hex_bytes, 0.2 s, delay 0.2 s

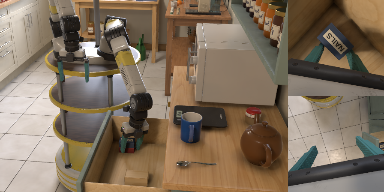R -323 640 1531, 0 100 0, 99 0 -11, 110. L -55 892 1325, -18 97 16, 89 9 45, 64. Camera 916, 0 43 90, 100 -1 0

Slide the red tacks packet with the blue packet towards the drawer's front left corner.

8017FC7FF8008008000008BC7B68298008008006B8
